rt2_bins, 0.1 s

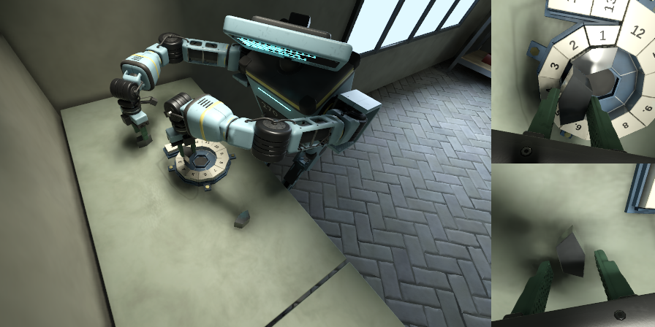R 579 -332 64, 1 0 -100, -13 99 0, 51. L 494 -100 102, 0 -1 -100, -99 16 0, 33. Base. Camera 746 449 768, -46 -43 -78, -75 65 8

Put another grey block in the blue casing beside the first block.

0 128 128 128 128 128 128 136 128 127 128 128 127 129 255 128 128 128
